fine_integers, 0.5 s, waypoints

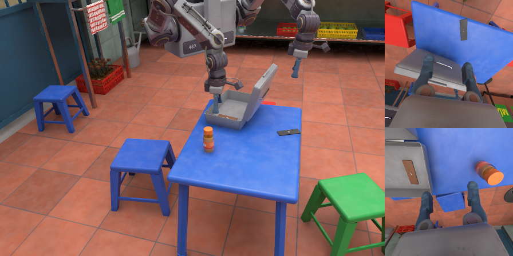R 346 -145 605, -1 0 -100, 73 -69 -1, 68. L 451 143 704, -9 -6 -99, 65 -76 -1, 54. Base. Camera 1209 -739 1178, -74 41 -54, 51 86 -5
34647,-14536,60472,-28795,-12368,84,6807,45069,14344,70432,29150,10794,-1693,5400,0,0,0

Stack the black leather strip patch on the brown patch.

40694,-22584,59456,-28841,-12396,48,6807,47898,11627,58703,25770,16208,-2202,5400,18,53,-6
